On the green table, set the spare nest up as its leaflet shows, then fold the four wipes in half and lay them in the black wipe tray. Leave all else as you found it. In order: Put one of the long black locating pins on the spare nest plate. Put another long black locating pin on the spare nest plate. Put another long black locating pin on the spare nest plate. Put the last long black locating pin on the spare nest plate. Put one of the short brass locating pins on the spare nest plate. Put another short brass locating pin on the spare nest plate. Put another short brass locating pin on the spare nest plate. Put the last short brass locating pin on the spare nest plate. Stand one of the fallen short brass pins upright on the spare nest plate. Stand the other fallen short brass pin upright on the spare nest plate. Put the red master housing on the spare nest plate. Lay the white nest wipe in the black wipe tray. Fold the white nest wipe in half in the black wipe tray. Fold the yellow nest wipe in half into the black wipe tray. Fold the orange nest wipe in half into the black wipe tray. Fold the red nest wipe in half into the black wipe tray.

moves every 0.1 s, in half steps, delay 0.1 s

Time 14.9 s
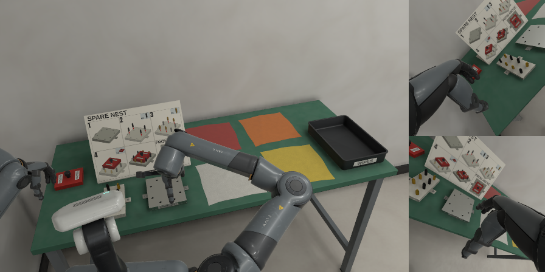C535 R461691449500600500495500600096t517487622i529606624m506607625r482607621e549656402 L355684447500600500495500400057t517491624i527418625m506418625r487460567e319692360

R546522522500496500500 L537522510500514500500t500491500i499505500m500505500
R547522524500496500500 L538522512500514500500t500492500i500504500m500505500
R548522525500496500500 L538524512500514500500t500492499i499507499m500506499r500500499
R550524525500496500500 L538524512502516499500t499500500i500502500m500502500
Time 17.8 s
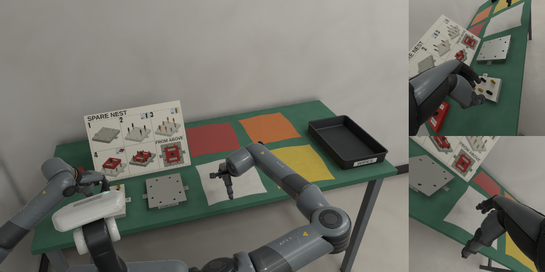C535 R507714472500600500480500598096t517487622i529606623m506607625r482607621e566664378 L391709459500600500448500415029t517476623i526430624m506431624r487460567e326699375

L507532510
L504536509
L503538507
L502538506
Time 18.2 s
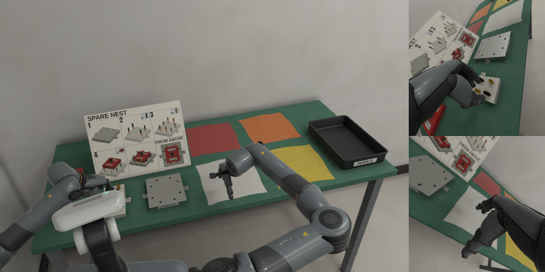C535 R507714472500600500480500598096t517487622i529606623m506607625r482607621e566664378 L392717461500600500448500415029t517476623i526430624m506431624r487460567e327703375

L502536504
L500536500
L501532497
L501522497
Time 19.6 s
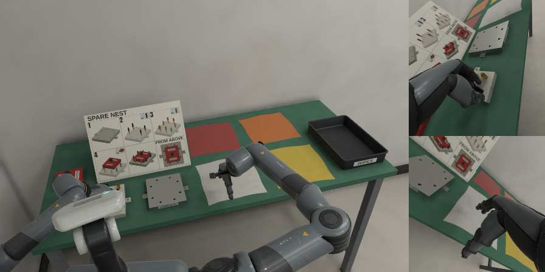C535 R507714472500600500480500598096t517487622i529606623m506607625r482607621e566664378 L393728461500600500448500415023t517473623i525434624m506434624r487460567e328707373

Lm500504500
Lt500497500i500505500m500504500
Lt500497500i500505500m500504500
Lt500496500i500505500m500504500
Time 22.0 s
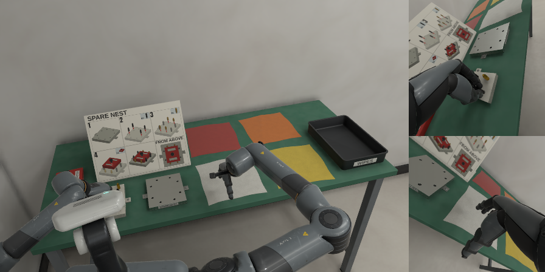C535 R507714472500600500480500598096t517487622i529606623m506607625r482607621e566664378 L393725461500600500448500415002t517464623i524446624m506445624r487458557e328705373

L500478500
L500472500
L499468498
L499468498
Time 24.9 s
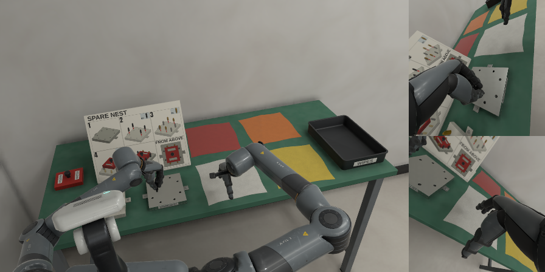C535 R507714472500600500480500598096t517487622i529606623m506607625r482607621e566664378 L442715478500600499448499415002t517464623i524446625m506446624r486457556e359702409

L569508525
L564510523
L551512518
L536516513
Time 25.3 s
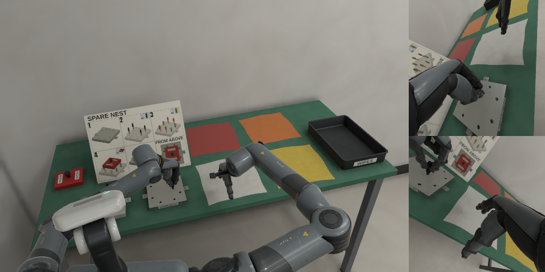C535 R507714472500600500480500598096t517487622i529606623m506607625r482607621e566664378 L457717483500600499448499415001t517464623i524446625m506446624r486457556e372700415

L520520507502500499500t502486495i499508497m500507496
L508522503t501488496i500506497m500506497
L503520501
L502512499
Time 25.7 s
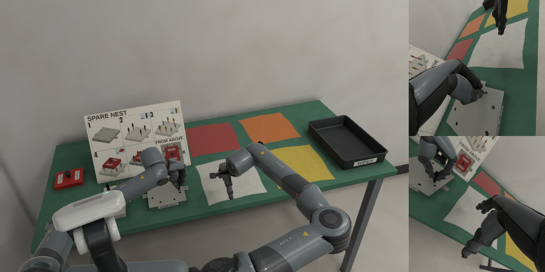C535 R507714472500600500480500598096t517487622i529606623m506607625r482607621e566664378 L461722485500600500448500415002t517464623i524446624m506445624r486457556e376701416

hold
hold
L498500501
hold
L500500500
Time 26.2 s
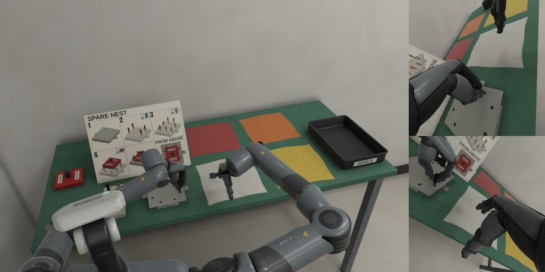C535 R507714472500600500480500598096t517487622i529606623m506607625r482607621e566664378 L461723485500600500448500415002t517464623i524446624m506445624r486457556e376702415

hold
hold
L501502502
L501504502
L501506502
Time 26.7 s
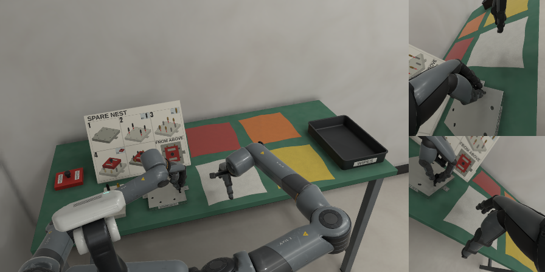C535 R507714472500600500480500598096t517487622i529606623m506607625r482607621e566664378 L461724485500600500448500415002t517464623i524446624m506445624r486457556e377702415

L501506502
L500506500
L500506500
L500506500
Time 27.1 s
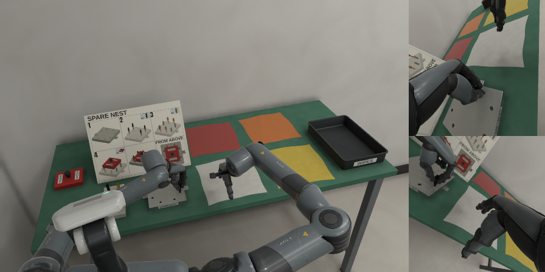C535 R507714472500600500480500598096t517487622i529606623m506607625r482607621e566664378 L461725485500600500448500415002t517464623i524446624m506445624r486457556e377702415

L499506498
L499506498
L500504500
L500502500
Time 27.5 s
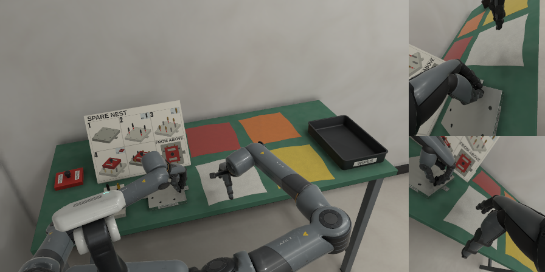C535 R507714472500600500480500598096t517487622i529606623m506607625r482607621e566664378 L461726485500600500448500415002t517464623i524446624m506445624r486457556e377703415

hold
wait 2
L500502500
L500506500
L500506500
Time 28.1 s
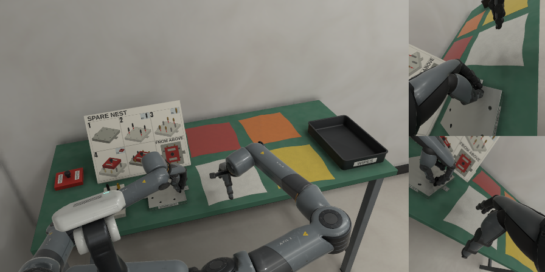C535 R507714472500600500480500598096t517487622i529606623m506607625r482607621e566664378 L461727485500600500448500415002t517464623i524446624m506445624r486457556e377703415

L500506500
L500506500
Li499507498
R500500500 L500506500t501486495i499508497m500507496
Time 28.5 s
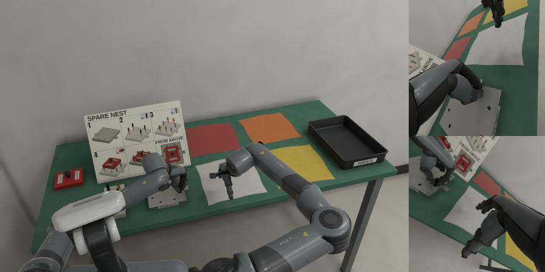C535 R507714472500600500480500598096t517487622i529606623m506607625r482607621e566664378 L461728485500600500448500415002t517464623i524446624m506445624r486457556e377704414

Lt502484494i499509497m500508496
Lt502483494i499510497m500509496
hold
Li499509496
L498510501
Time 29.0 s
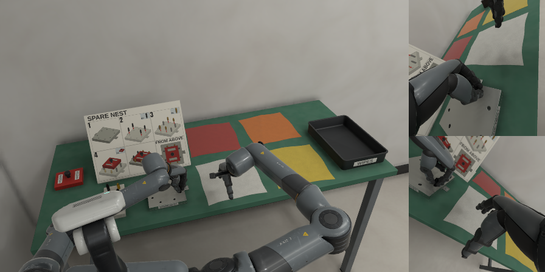C535 R507714472500600500480500598096t517487622i529606623m506607625r482607621e566664378 L462728485500600500448500415001t517464623i524446625m506446624r486457556e377704414

L498514501
L498516501
L498518501
hold
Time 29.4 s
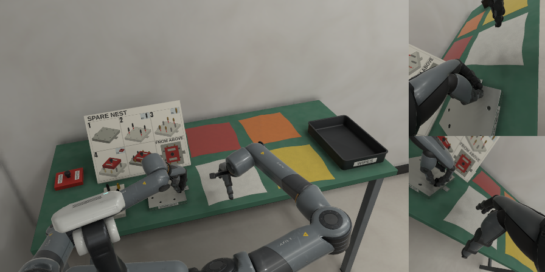C535 R507713472500600500480500598096t517487622i529606623m506607625r482607621e566664378 L461728485500600501448501415001t517464623i524447624m506446624r486457556e377704414

L498518501
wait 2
L498514501
L498508501
L498504501
L500500500
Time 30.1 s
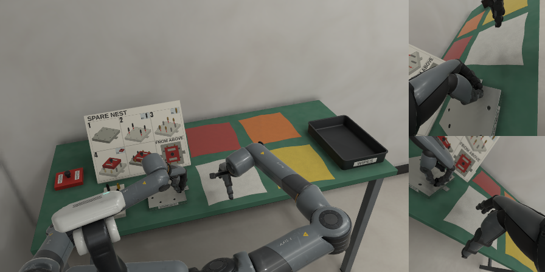C535 R507714472500600500480500598096t517487622i529606623m506607625r482607621e566664378 L461728485500600500448500415001t517464623i524446624m506446624r486457556e377704414

L500496500
L500494500
Lt501489496i500506498m500506497
hold
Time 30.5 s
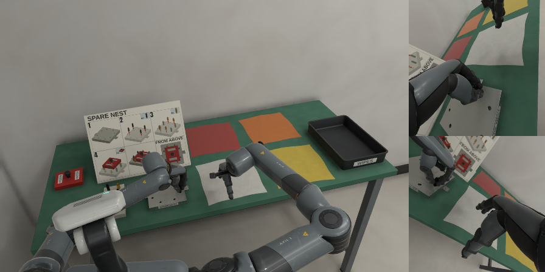C535 R507714472500600500480500598096t517487622i529606623m506607625r482607621e566664378 L461727485500600500448500415001t517464623i524446624m506446624r486457556e377704415

hold
L498502501
L498506501
L499506498
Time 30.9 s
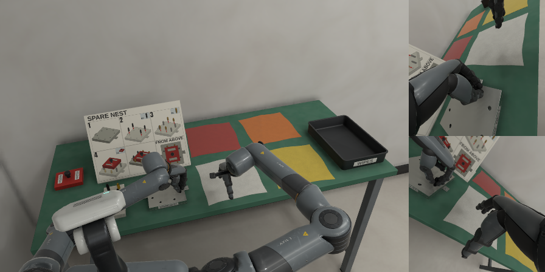C535 R507714472500600500480500598096t517487622i529606623m506607625r482607621e566664378 L461727485500600500448500415002t517464623i524446625m506446624r486457556e377704415

L499504498
hold
Lt501487496
Lt501485495i499508497m500507496
Lt501483495i499509497m500508496
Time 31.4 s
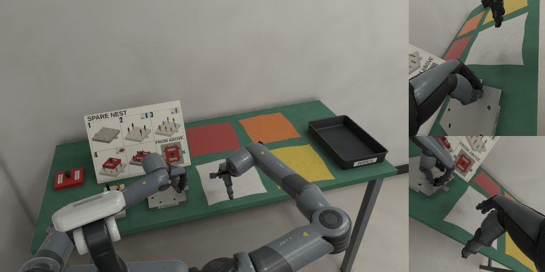C535 R507714472500600500480500598096t517487622i529606623m506607625r482607621e566664378 L461728485500600500448500415002t517464623i524446625m506446624r486457556e376704414

L500504500t501487496i499507498m500507497
Lt500496499i500502499m500502499
Lt500501500i500499500m500499500
Lt500502500i500498500
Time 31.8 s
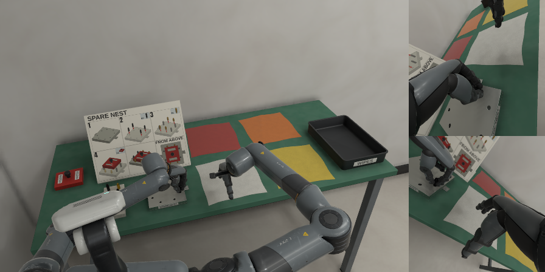C535 R507714472500600500480500598096t517487622i529606623m506607625r482607621e566664378 L461728485500600500448500415003t517464623i524446625m506445624r486457556e377704414

Lt500502500i500498500m500498500
Lt500502500i500497500m500497500
Lt500505500i501493500m500492500r500501502
Lt500509500i501488500m500488500r500501505
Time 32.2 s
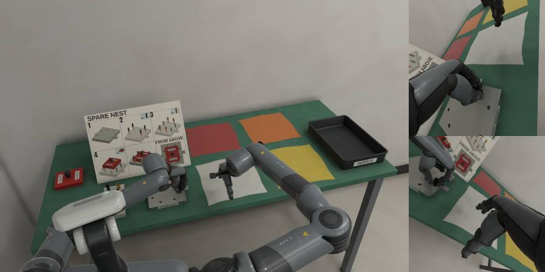C535 R507714472500600500480500598096t517487622i529606623m506607625r482607621e566664378 L461728485500600500448500415011t517468623i525441625m506441624r486457556e377704414

Lt500507500i501491500m500491500r500501506
Lt500503500r500501505
Lr500501505
Lr500501504
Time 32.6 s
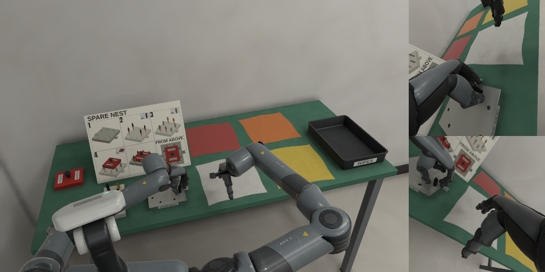C535 R507714472500600500480500598096t517487622i529606623m506607625r482607621e566664378 L461728485500600500448500415026t517474623i525433625m506432624r487459562e377704414

Lr500501503
hold
Lr500500501
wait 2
L500496500e497492503
L500492500
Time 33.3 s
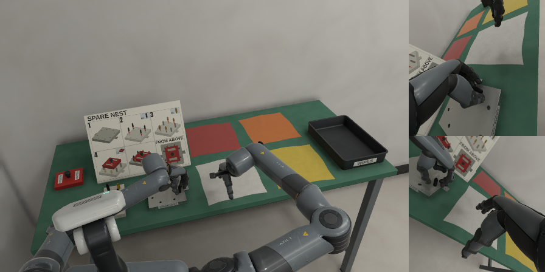C535 R507714472500600500480500598096t517487622i529606623m506607625r482607621e566664378 L461728485500600500448500415025t517474623i525432625m506432624r487460566e377704414

L498484501
L500476500
L500470500
L499464498
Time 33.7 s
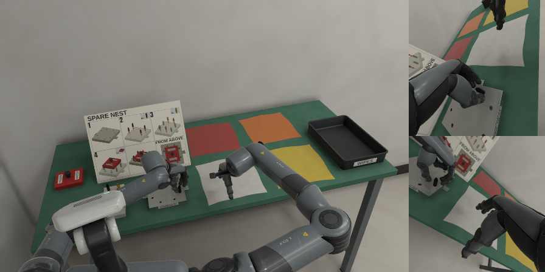C535 R507714472500600500480500598096t517487622i529606623m506607625r482607621e566664378 L461724485500600500448500415025t517474623i525432625m506432624r487459566e376701416

L497458499
L490458498
L472470495
L450482491
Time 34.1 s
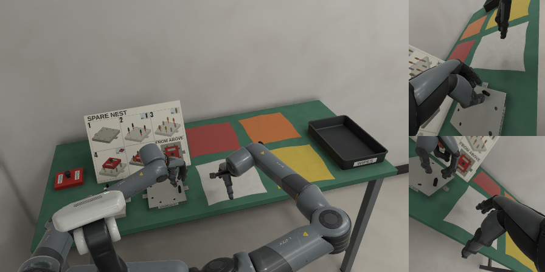C535 R507714472500600500480500598096t517487622i529606623m506607625r482607621e566664378 L460716485500600500447500415025t517474623i525432625m506432624r487459566e375698416

L436492488
L431498486
L431500486
L432498488
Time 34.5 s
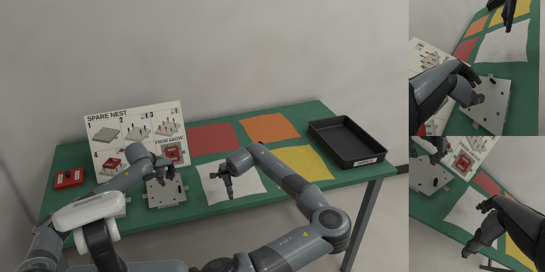C535 R507714472500600500480500598096t517487622i529606623m506607625r482607621e566664378 L448714483500600500448500415025t517474623i525432625m506432624r487459566e366700413

L432498488
L431500486e449498472
L429500487
L429498487
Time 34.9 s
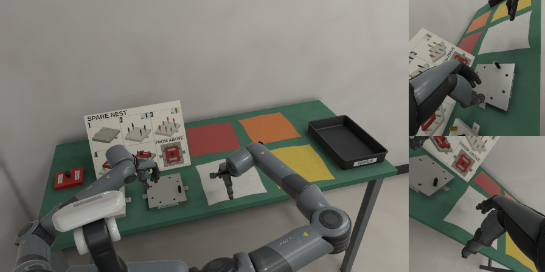C535 R507714472500600500480500598096t517487622i529606623m506607625r482607621e566664378 L432714480500600500448500415025t517474623i525432625m506432624r487459566e354701407

L431498486
L431498486
L431498486
L432500488
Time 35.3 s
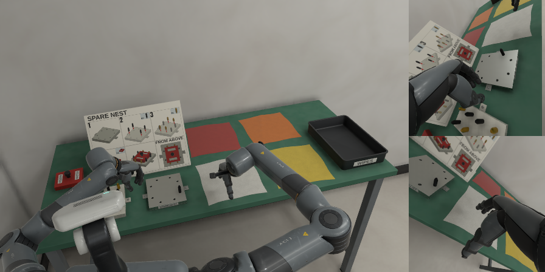C535 R507714472500600500480500598096t517487622i529606623m506607625r482607621e566664378 L417714477500600500448500415025t517474623i525432625m506432624r487459566e344702399

L436504488
L443508489
L465522493
L483538496
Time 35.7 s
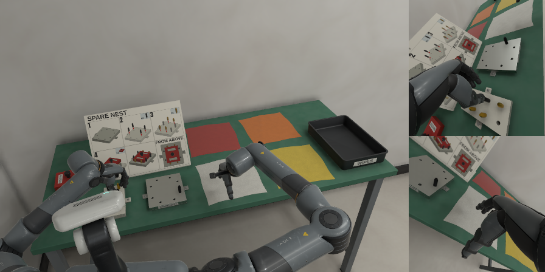C535 R507714472500600500480500598096t517487622i529606623m506607625r482607621e566664378 L403715474500600500448500415025t517474623i525432625m506432624r487459566e336701391

L496542500
L500540500
L500534500
L500526500
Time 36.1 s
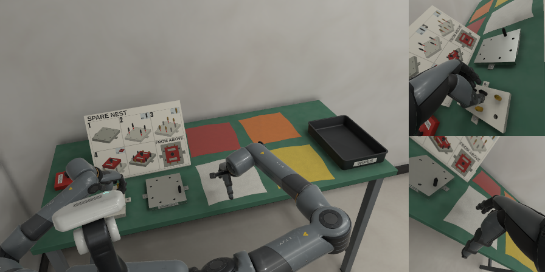C535 R507714472500600500480500598096t517487622i529606623m506607625r482607621e566664378 L401724474500600500448500415025t517474623i525432625m506432624r487459566e335705387

L500518500
L500510500
hold
hold
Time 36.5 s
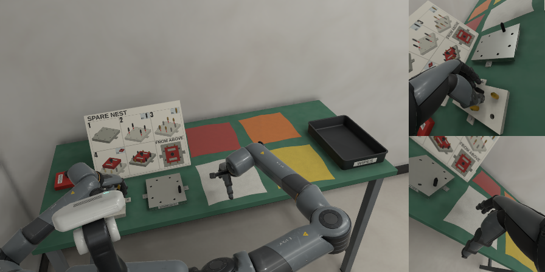C535 R507714472500600500480500598096t517487622i529606623m506607625r482607621e566664378 L401727474500600500448500415025t517474623i525432625m506432624r487459566e335706386

hold
Lt500495500i499506500m500504500
hold
Li499506500m500504500
Lt500496500i499506499m500504500
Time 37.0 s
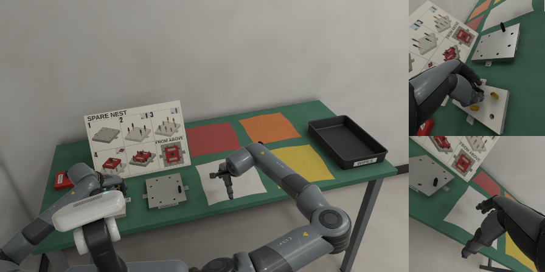C535 R507714472500600500480500598096t517487622i529606623m506607625r482607621e566664378 L401727474500600500448500415016t517470623i525438625m506436624r487459566e335706386

Lt500496500i499506499m500504500
Lt500496500i500505500m500504500
Lt500496500i500504500m500504500
Lt500496500i500504500m500504500
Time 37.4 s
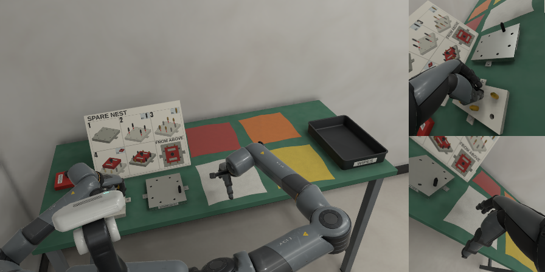C535 R507714472500600500480500598096t517487622i529606623m506607625r482607621e566664378 L401727474500600500448500415008t517466624i524443625m506440624r487459566e335706386

Lt500495500i500505500m500504500
Lt500499500i500501500m500500499
Lt501492497i500503498m500503498r500500499
Lt502484494i500506497m500506497r500500497
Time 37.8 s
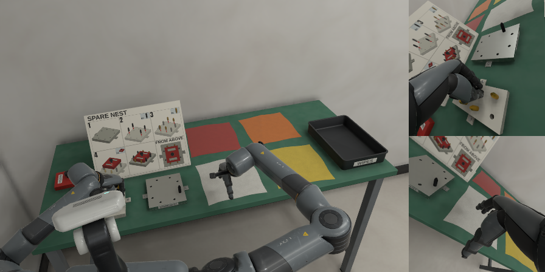C535 R507714472500600500480500598096t517487622i529606623m506607625r482607621e566664378 L401727474500600500448500415004t517464624i524446625m506442624r487459566e335706386

Lt503480492i499509496m500509496
Lt502483493r500500497
Lm500510496r500500497
hold
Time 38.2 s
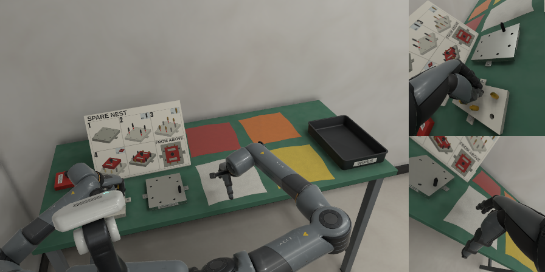C535 R507714472500600500480500598096t517487622i529606623m506607625r482607621e566664378 L401727474500600500448500415000t517461622i524447624m506442624r487459562e335706386

Lt501485494r500500497
Lm500510495
Lr500499497
hold
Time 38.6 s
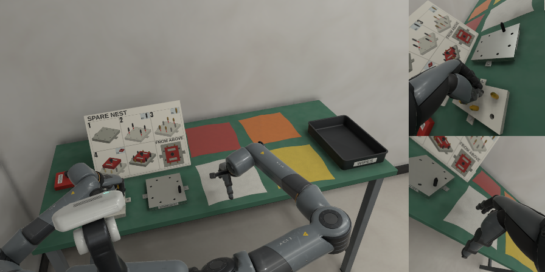C535 R507714472500600500480500598096t517487622i529606623m506607625r482607621e566664378 L401727474500600500448500415000t517461623i524448624m506442624r487459559e335706386

L500496500
L500492500r500499498
L500486500
L500482500
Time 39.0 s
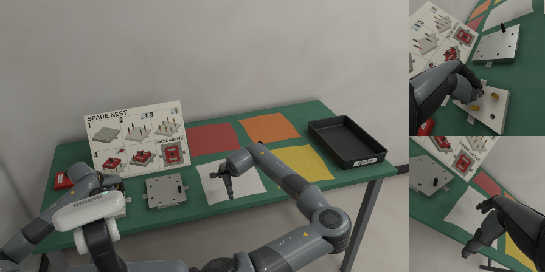C535 R507714472500600500480500598096t517487622i529606623m506607625r482607621e566664378 L401726474500600500448500415000t517461623i524448624m506442624r487458557e335706386

L500480500
L500482500
L500486500
L500484500
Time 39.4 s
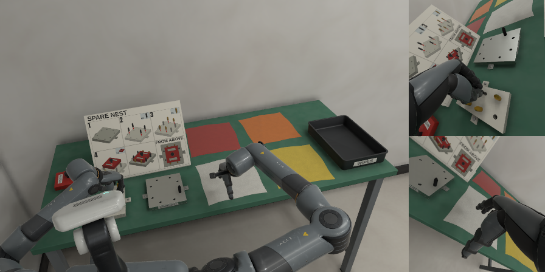C535 R507714472500600500480500598096t517487622i529606623m506607625r482607621e566664378 L401722474500600500448500415000t517461623i524448624m506442624r486458556e335705387

L500476500
L500468500
L500460500
L510460504
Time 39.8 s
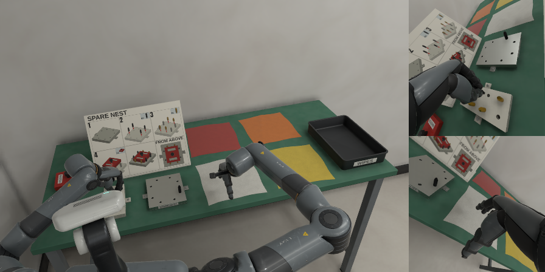C535 R507714472500600500480500598096t517487622i529606623m506607625r482607621e566664378 L401717474500600500448500415000t517461623i524448624m506442624r486458556e335703389

L524472511
L538484519
L549494523
L552500526
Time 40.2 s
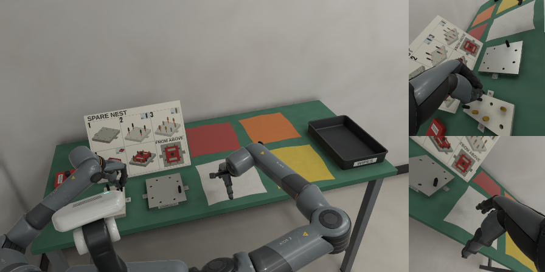C535 R507714472500600500480500598096t517487622i529606623m506607625r482607621e566664378 L409711478500600500448500415000t517461623i524448624m506442624r486458556e341700396

L552500526
L552498526
L554500525
L554500525
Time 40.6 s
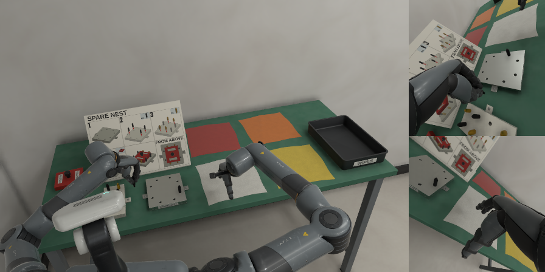C535 R507714472500600500480500598096t517487622i529606623m506607625r482607621e566664378 L420711484500600500448499415000t517461623i524448624m506442624r486458556e350699404

L552500526
L552498526
L552500526m500511495
L552500526
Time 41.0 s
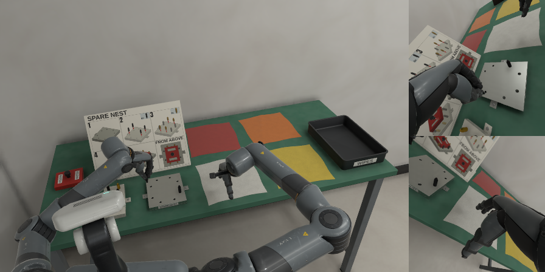C535 R507714472500600500480500598096t517487622i529606623m506607625r482607621e566664378 L431711488500600499448499415000t517461623i524448624m506442624r486458556e357698409

L552500526
L552500526
L552498526
L552498526
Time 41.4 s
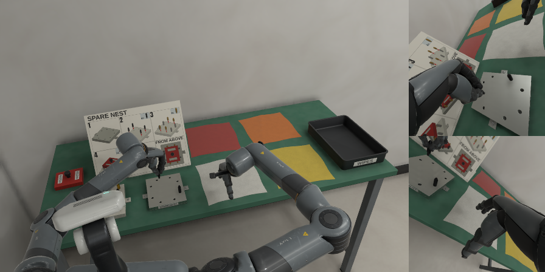C535 R507714472500600500480500598096t517487622i529606623m506607625r482607621e566664378 L442711494500600499448499415000t517461623i524448624m506442624r486458556e367696415

L552498526
L551502524
L548506521
L537514517
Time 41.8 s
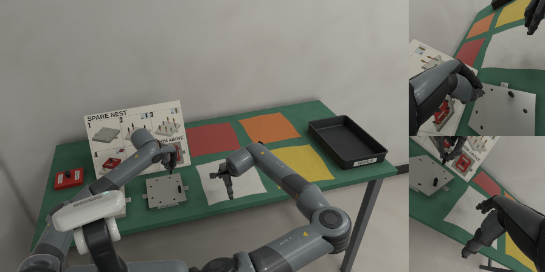C535 R507714472500600500480500598096t517487622i529606623m506607625r482607621e566664378 L454712500500600499448499415000t517461623i524448624m506442624r486458556e379692419

L520526511
L506534504
L500534500e495510498
L497526499t500485494i500506497m500511494
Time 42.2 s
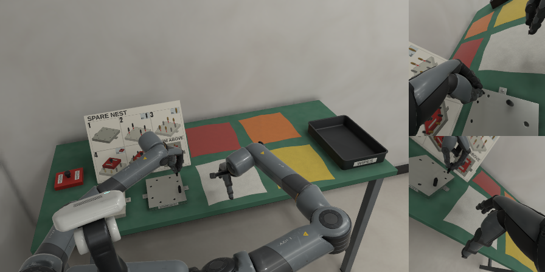C535 R507714472500600500480500598096t517487622i529606623m506607625r482607621e566664378 L458718502500600500448500415000t517461623i524448624m506442624r486458556e384693419

L500516500
L502508499
Lt500491497i500502500m500509496r500499500
L499500498
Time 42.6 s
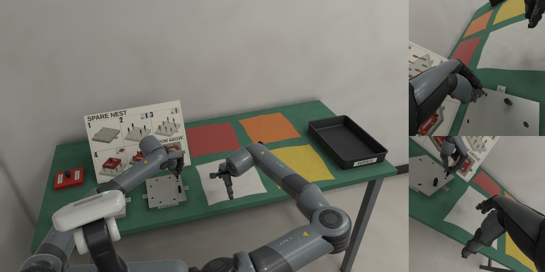C535 R507714472500600500480500598096t517487622i529606623m506607625r482607621e566664378 L458721502500600500448500415000t516462623i524448623m506442624r486458556e383694419

hold
Li500503499
L500502500
L500504500
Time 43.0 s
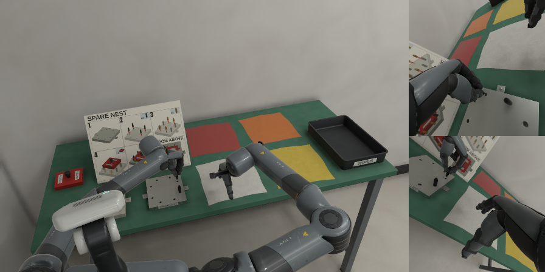C535 R507714472500600500480500598096t517487622i529606623m506607625r482607621e566664378 L458721502500600500448500415001t516462623i524448624m506442624r486457556e383695419

L499506498
L499508498
L500510500
L500508500
